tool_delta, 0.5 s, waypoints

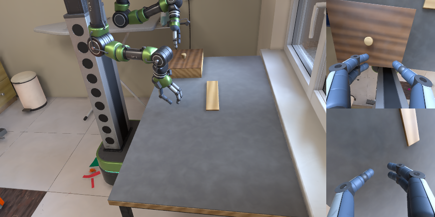R -21 667 1066, 40 92 -8, 82 -39 -43, 30, tips 0 -24 145, 12 23 147, -12 23 147. L 19 548 1506, 0 100 2, -15 2 -99, 52, tips 0 35 145, 12 -34 146, -12 -34 146. Base. Camera 729, -6 55 83, 99 11 0

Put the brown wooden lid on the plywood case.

done
